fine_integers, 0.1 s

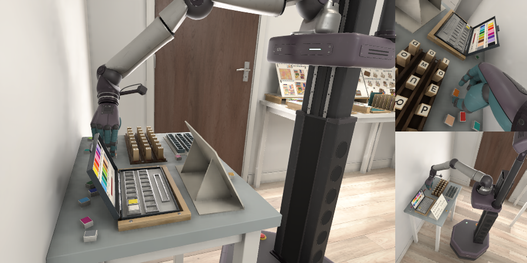R 606 -215 27, 0 0 -100, 33 94 0, 16, tips 15 25 124, 15 69 126, 6 44 74, -10 41 66, -22 39 59. Base. Camera 774 505 300, -52 -81 -28, -85 53 5
60570,-21505,2652,-5270,-30956,7,1630,1490,2515,12445,1480,6910,12585,627,4378,7425,-985,4065,6580,-2159,3900,5938,0,0,0

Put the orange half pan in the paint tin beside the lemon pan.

60600,-21563,1732,-5277,-30972,16,1650,1498,2503,12447,1464,6952,12576,613,4412,7398,-988,4072,6555,-2137,3893,5933,1,13,0
